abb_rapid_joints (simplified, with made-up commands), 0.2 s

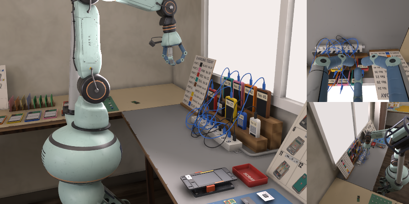R joints -2 -13 112 -2 65 -49, 353 6 308, 13 -2 -99, 61 79 6, 18, tips 0 -17 133, 15 9 133, -14 9 133. Torso joints 257. Base. Camera -208 -1157 515, 34 89 -29, 93 -37 -4
MoveAbsJ [-2.1,-12.8,111.9,-2.0,65.0,-49.2], v10, fine, tool0;
g_MoveTo 17.7;
Set_thumb [0.0,-16.8,132.7];
Set_index [14.8,8.5,133.0];
Set_middle [-14.2,8.7,132.6];
Set_torso [257.3];
Set_base [0.0,0.0,0.0];

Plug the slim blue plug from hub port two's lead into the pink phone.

MoveAbsJ [-6.3,-14.8,115.0,-2.5,66.1,-47.5], v200, fine, tool0;
g_MoveTo 17.8;
Set_thumb [0.0,-17.0,132.8];
Set_index [15.0,8.6,132.4];
Set_middle [-13.9,8.6,132.4];
